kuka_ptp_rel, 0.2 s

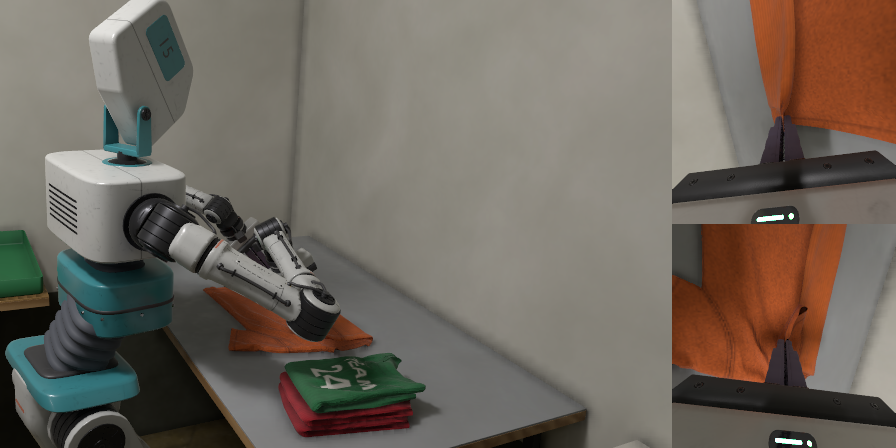R joints 55 42 -65 127 41 -96 168, 462 -150 54, 48 2 -88, 87 -12 47, 2. L joints 80 49 -98 110 41 -57 -19, 578 186 39, 63 -11 -77, -77 8 -64, 4. Torso joints 319. Base. Camera -509 -1384 725, 62 74 -27, 78 -63 8

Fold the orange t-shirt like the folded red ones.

R: PTP_REL {A1 2.47, A2 -1.08, A3 2.16, A4 -2.20, A5 4.66, A6 -2.05, A7 -2.19}
R: GRIP(0.7)
L: PTP_REL {A1 1.92, A2 -1.34, A3 0.46, A4 -2.10, A5 5.36, A6 -1.34, A7 -3.22}
L: GRIP(4.8)
